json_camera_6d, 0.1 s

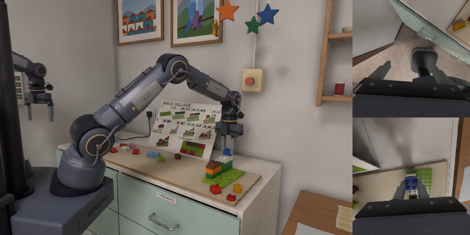R 225 142 983, 0 99 17, 74 12 -66, 30. L -647 5 1077, -1 99 17, 98 4 -21, 110. Base. Camera 400, 0 -99 -17
{"right": {"position": [0.225, 0.142, 0.983], "rotation": [0.671, -0.125, 0.731, 0.742, 0.116, -0.661], "gripper": 0.030}, "left": {"position": [-0.647, 0.005, 1.077], "rotation": [0.209, -0.161, 0.965, 0.978, 0.041, -0.205], "gripper": 0.110}, "base": [0.000, 0.000, 0.000]}

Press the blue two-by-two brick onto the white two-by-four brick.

{"right": {"position": [0.225, 0.144, 0.983], "rotation": [0.671, -0.125, 0.731, 0.742, 0.116, -0.661], "gripper": 0.000}, "left": {"position": [-0.647, 0.005, 1.077], "rotation": [0.209, -0.162, 0.964, 0.978, 0.040, -0.206], "gripper": 0.110}, "base": [0.000, 0.000, 0.000]}
